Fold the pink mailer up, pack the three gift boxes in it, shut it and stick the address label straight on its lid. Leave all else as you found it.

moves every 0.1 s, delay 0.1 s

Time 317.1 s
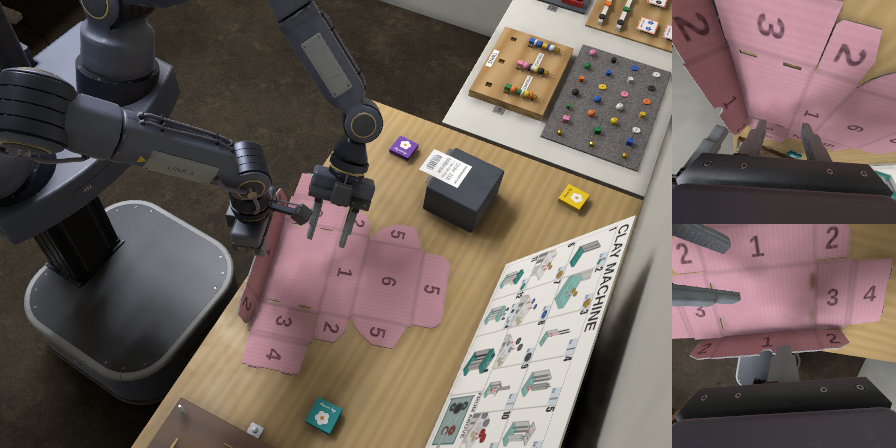C556 R466758412500600500479500402000e406651397 L496759422469576443595528486040e471660492

L507490527496495518500
L507492528496495518500
L506494528495496518500
R498502501 L507494528495496518500
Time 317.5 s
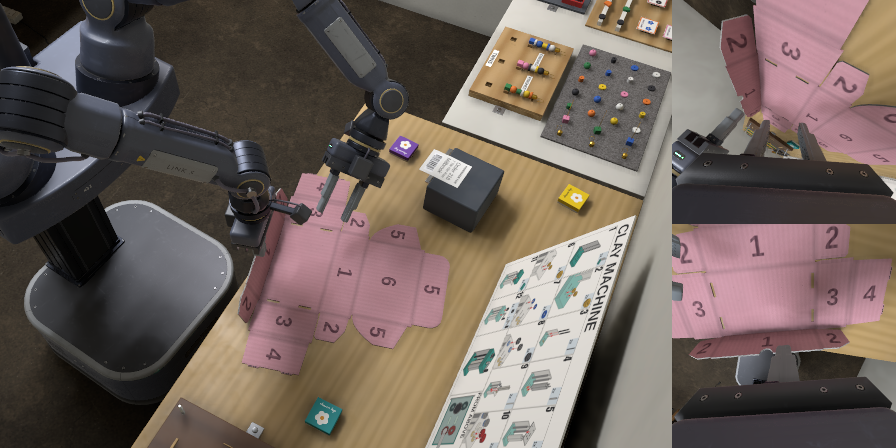C556 R466758412500600500479500402000e406651397 L499755431457565437587548490040e474664499

R498508501 L507494527496495518500
R494512501 L507494528496495518500
R488511502 L506493528495495518500
R484509503 L506494527495495518500
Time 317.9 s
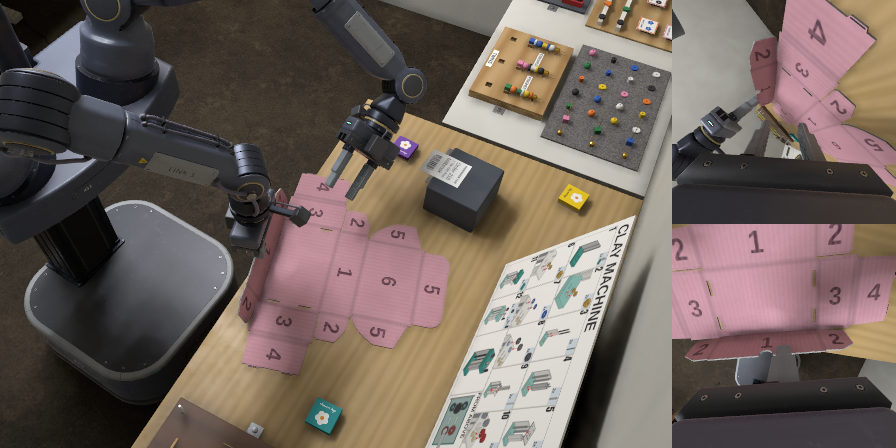C556 R465762412500600500479500402000e407652397 L503753445446545429571570491040e480675509

R483512504 L508496528496495518500
R485515503 L508504521496496516500
R487516502 L507514507497497513500
R489517502 L504517497498498510500
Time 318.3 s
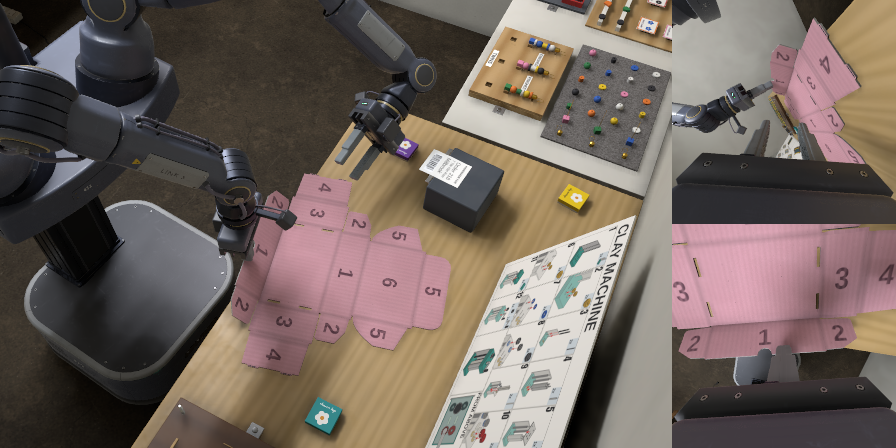C556 R459767414500600500479500402000e407652397 L506753454443527423553584490040e483688515

R493516501 L502510496
R495514501 L499503499499499501500
R497509500
R498504500
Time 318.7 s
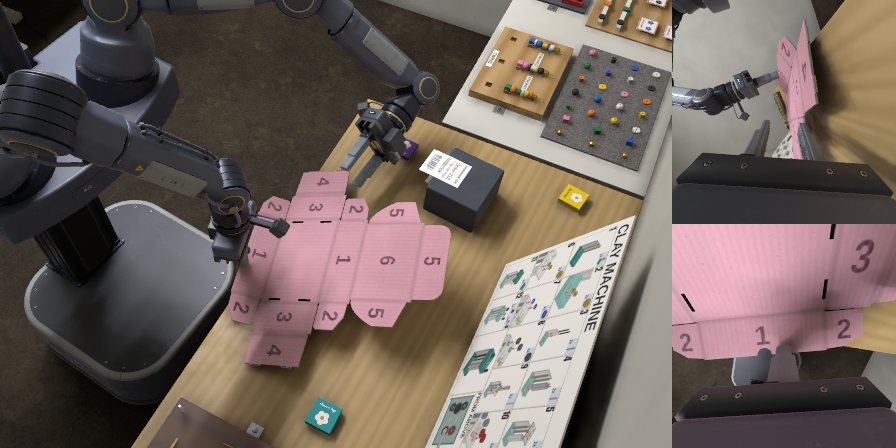C556 R457772414500600500479500402000e408654397 L507757453442522422547588490040e483693514

R498501500
hold
hold
hold
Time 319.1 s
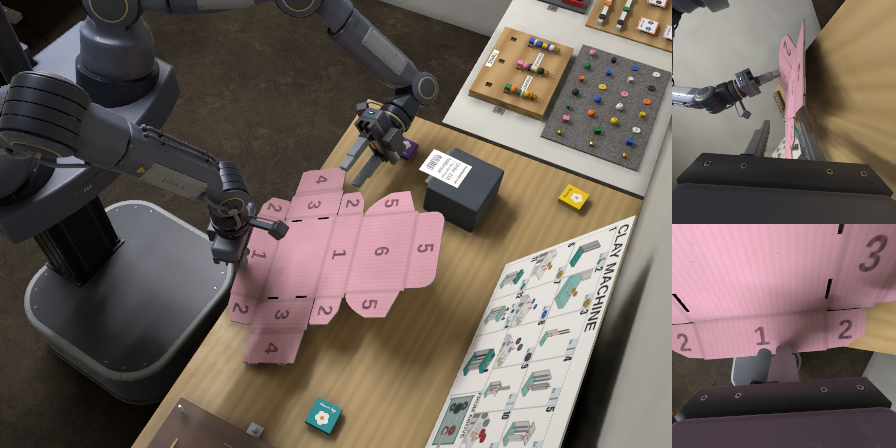C556 R456774414500600500479500402000e409654398 L507757453442522421547587490040e483693514

hold
hold
R498500500 L498499499
hold
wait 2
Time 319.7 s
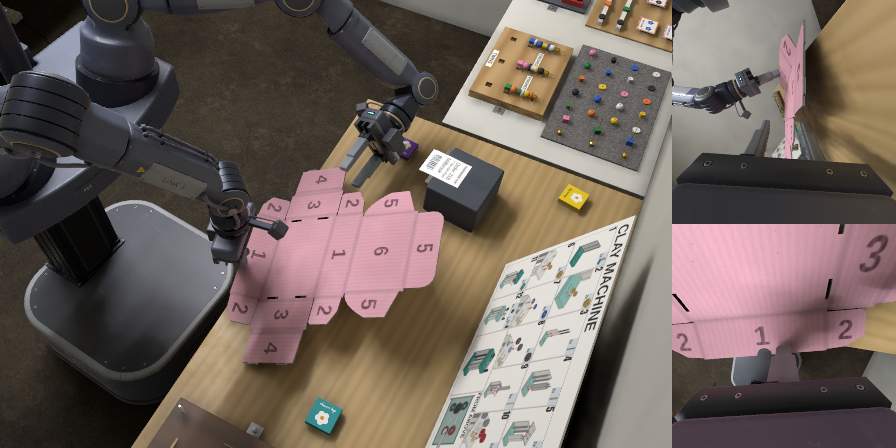C556 R456774415500600500479500402000e409654398 L507757453442522421547587490040e483692514

L498502489501500501500
L496506477501500503500
L492506466
L490505463
L489503464500500501500
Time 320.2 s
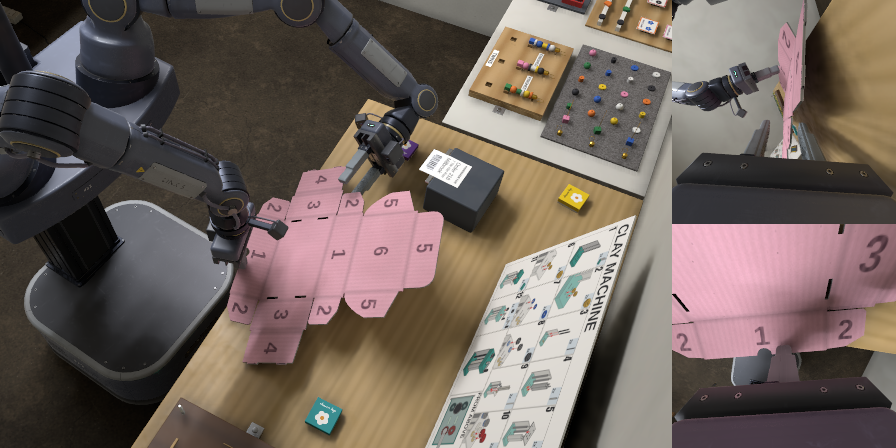C556 R456774415500600500479500402000e409654398 L506759445442521422545589490040e483696510

L490502467
L492501473
R499500500 L493500479
L495500488
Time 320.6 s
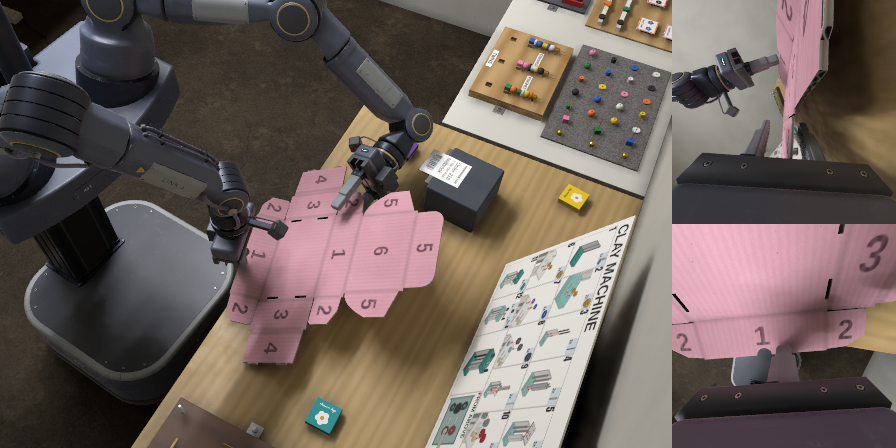C556 R456774414500600500479500402000e409654398 L503760431441520422544589490040e482697503

hold
hold
L499500501500500499460
hold
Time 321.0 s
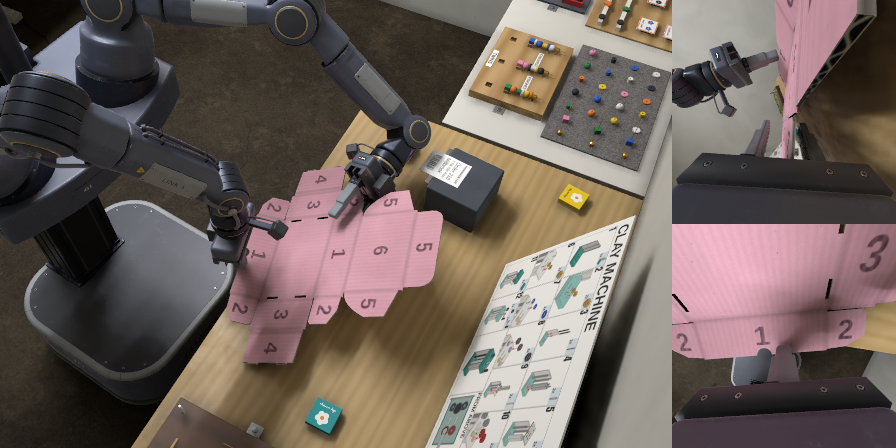C556 R456774414500600500479500402000e409654398 L502760428441520422544589490040e482698501

hold
hold
hold
hold
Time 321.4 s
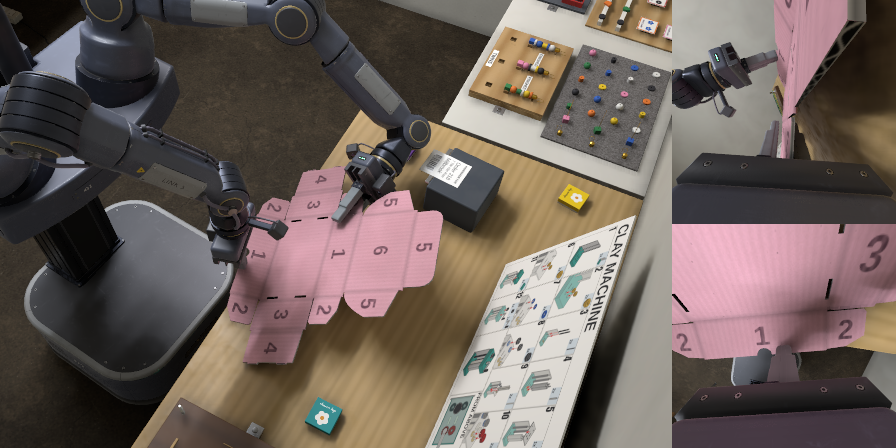C556 R456774414500600500479500402000e409654398 L502760429442521422545589490003e482698501

R498499500501500499500
R497497501504500496500
R494494501507500493500 L499499500500500499500
R493492502509500490500 L499501500499500493500
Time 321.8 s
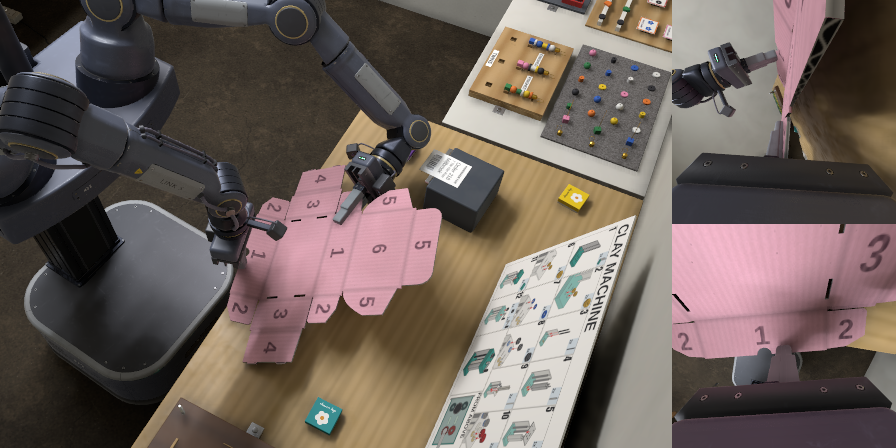C556 R456774415502600502479502402000e408654396 L502761429442521422545589490003e482697501

R493492502510500490500 L500504500497500486500
R493493503510500490500 L501505499496500482500
R493494503510500490500 L502506499496500481500
R492498503510500490500 L501506499496500481500
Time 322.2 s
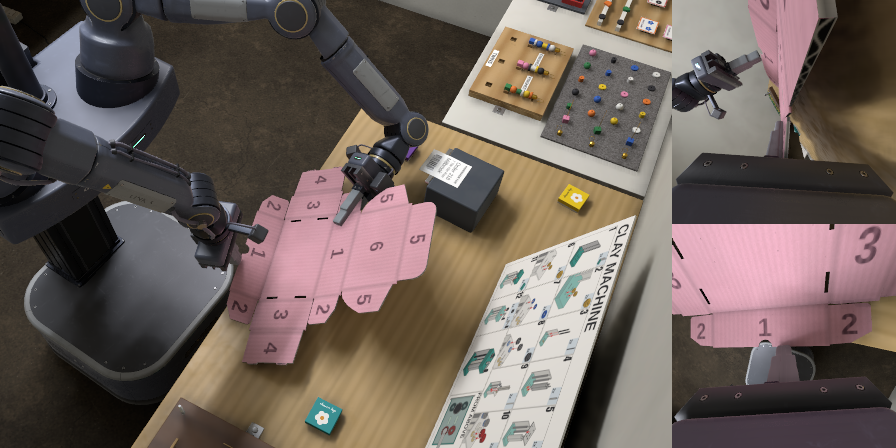C556 R453771415516598515480518404000e400651387 L502762428445527421558581487003e482694502

R493503502509500490500 L500506500496500480500
R495507501509500490500 L499506500495500480500
R497507501509499491500 L499505501496500481500
R497505500506500494500 L499505501496500481500
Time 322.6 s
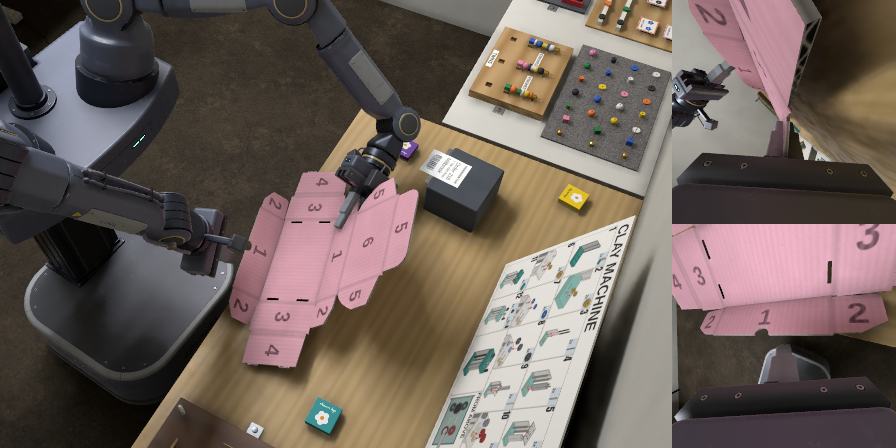C556 R451771416529592528484533407000e393655377 L503764428453535419577562483003e482688504

R498501500 L499505500496500482500
L499506500496500483500
L499507500496500483500
L499505500497500485500
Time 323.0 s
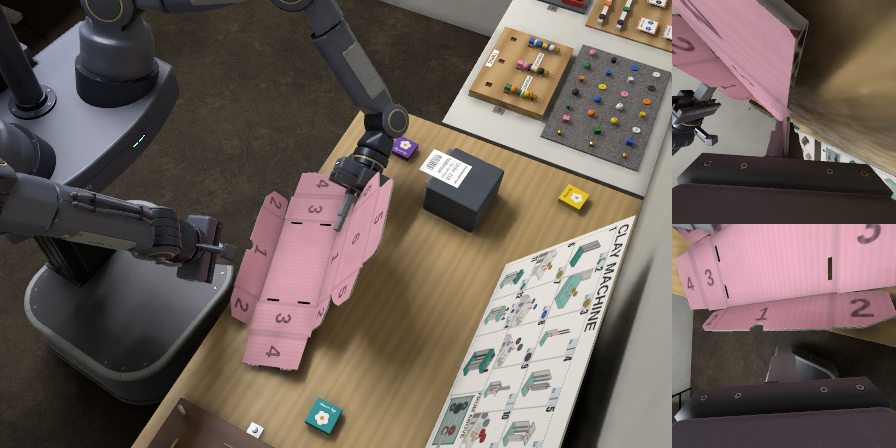C556 R451773416533588533486539409000e390659372 L502767428463541417589541481003e482684507

L498505501497500486500
L498505501497500487500
R501500500 L498505500497500488500
R509500498 L498507500497500487500
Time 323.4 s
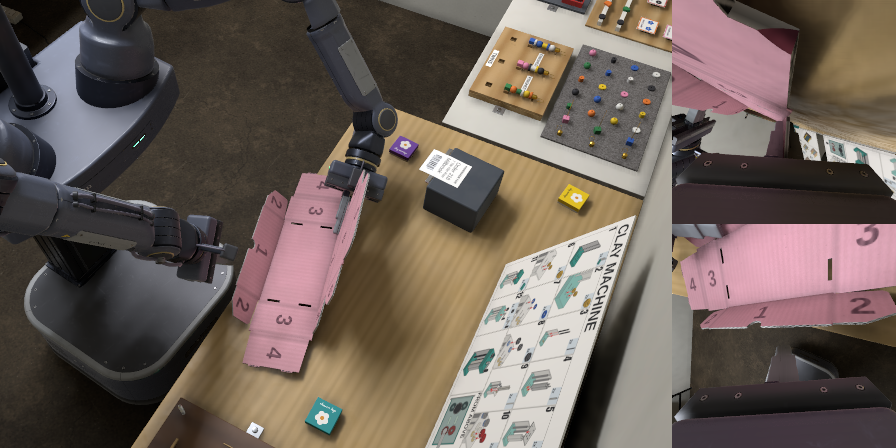C556 R451773416533588533486539409000e390659372 L502770428473544415596519479003e482682512

R516499497 L498508500497500488500
R516493496 L498505501498500492500
R512486497 L499501501
R514482496
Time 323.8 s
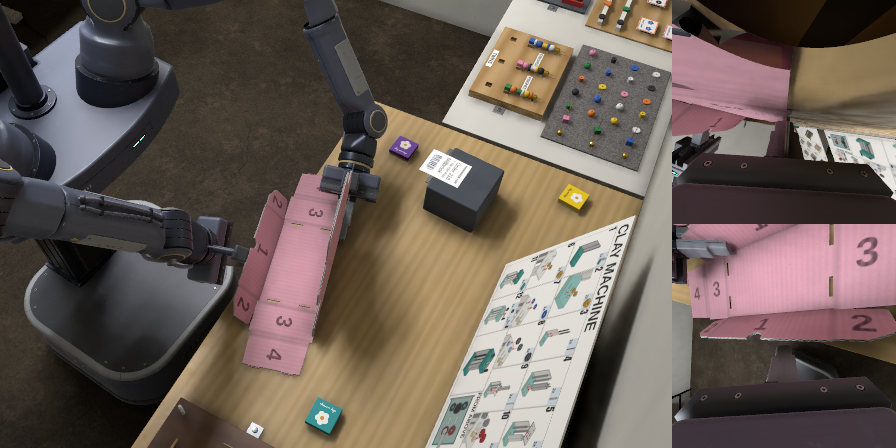C556 R456772415533588533486539409000e391661371 L502772428478545413598506479003e482683514

R520483496
R523487495
R524491495e505512496
R524496494e507516496
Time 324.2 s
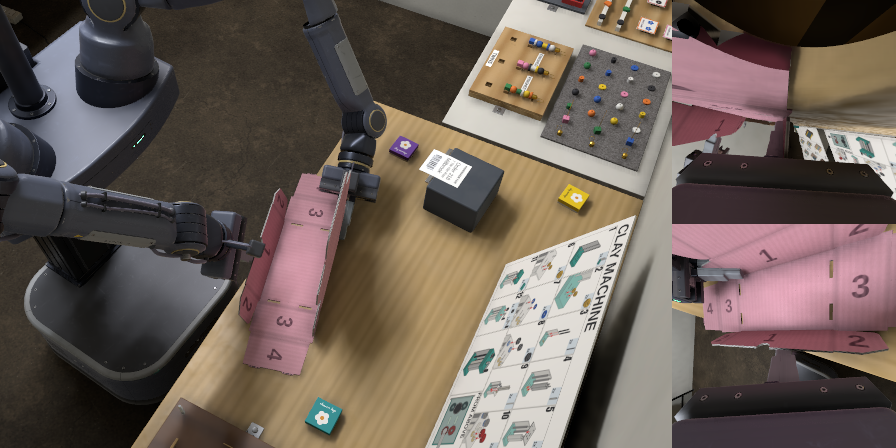C556 R463766414533588533486539409000e391660371 L502772428479545413598506479003e482683514

R524501494e510517499
R521508495e513518501
R519513496e514520501
R515519497e513522501
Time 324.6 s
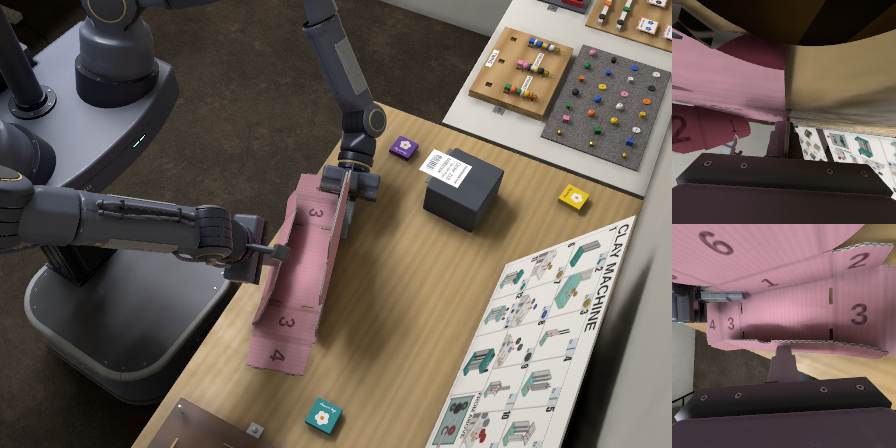C556 R473766411533588533486539409000e395667371 L502772429479545413598505480003e482683514

R509519498e510519501
R497503501500500500500e500501500
R485490503e492485500
R473487504
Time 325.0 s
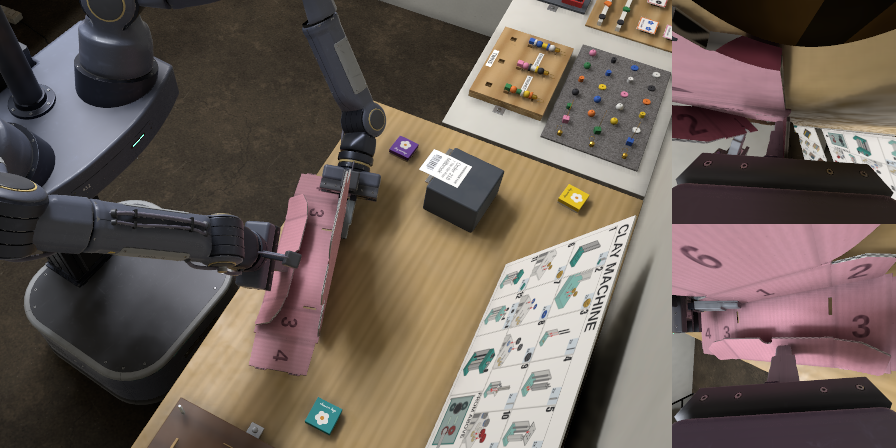C556 R476768411534588533486539409000e396668371 L502772429480545413598505480003e482683515

R464490504500500500500
R458498498501500498500
R457504490501500496500
R466507476502501494500
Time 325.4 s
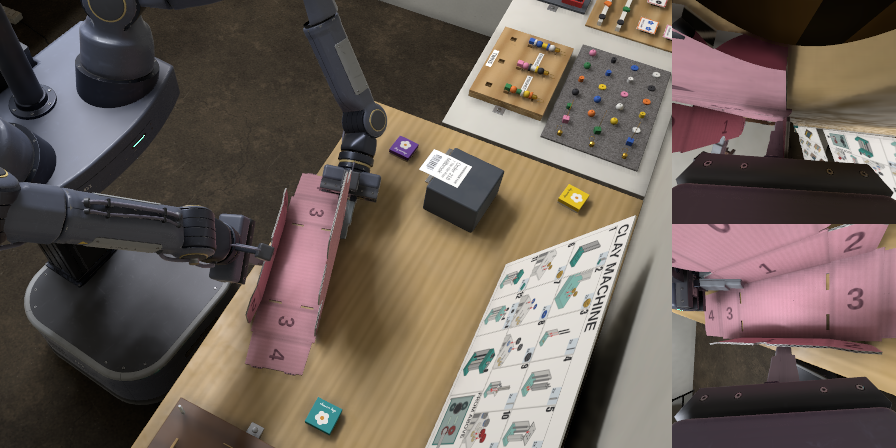C556 R462766411535587534487540409000e386661367 L502772429479545413598506479003e482683514

R477509466502501493500
R485509462502501492500
R490507465502501493500
R495504477
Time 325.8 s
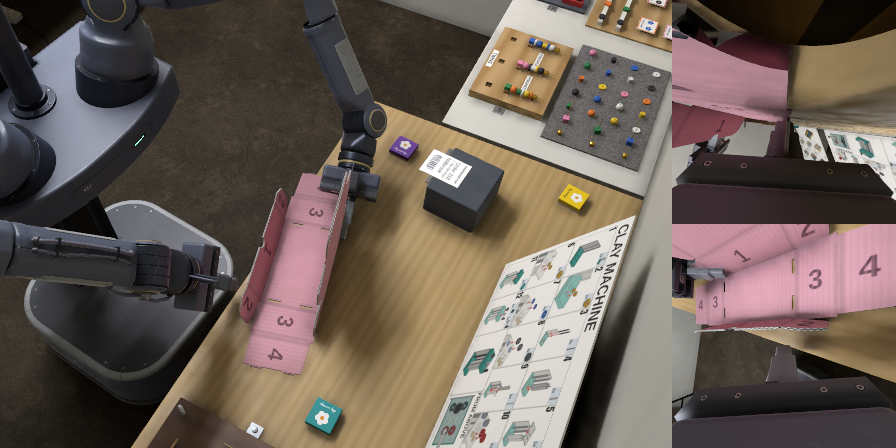C556 R453769397544582535490544411000e370670355 L502772429479545413598506479003e482683514

R498502489501500498500
R499500498
R499500500
hold
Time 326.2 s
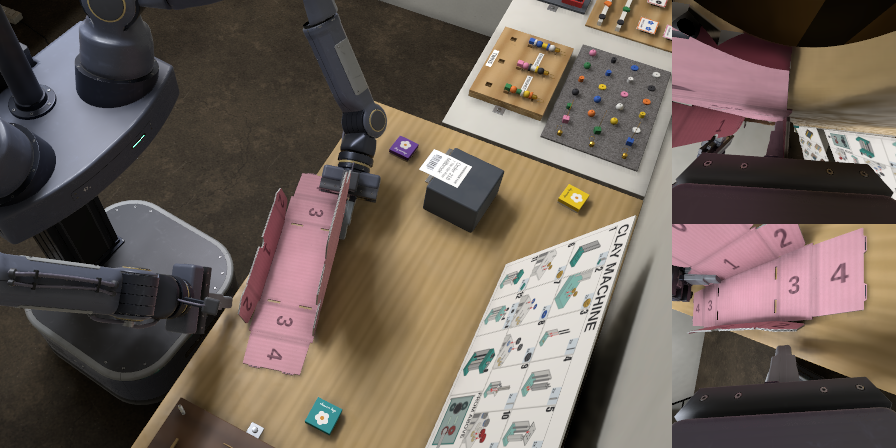C556 R452770393547581536491545411000e367673353 L502772429479545413598506479003e482683514

hold
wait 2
R500499501
hold
R500499501
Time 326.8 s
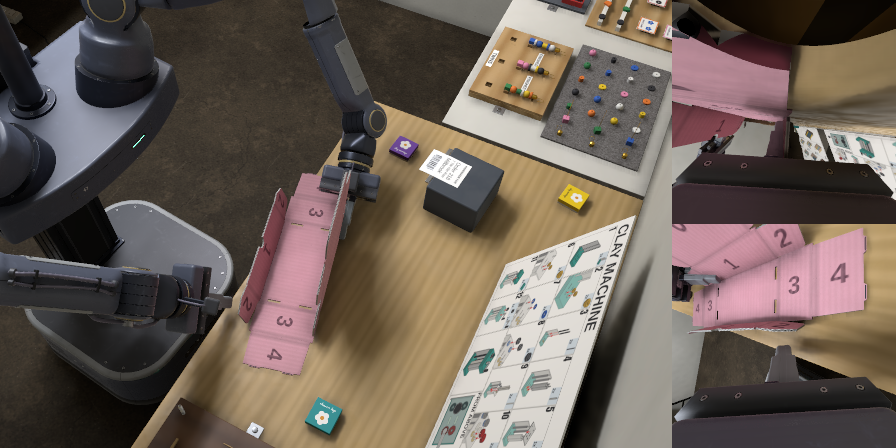C556 R452770393547581536491545411000e367673353 L502772429479545413598506479003e482683514

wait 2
R508501494
R518502488501499501500
R525499487507497503500
R526494491513496505500
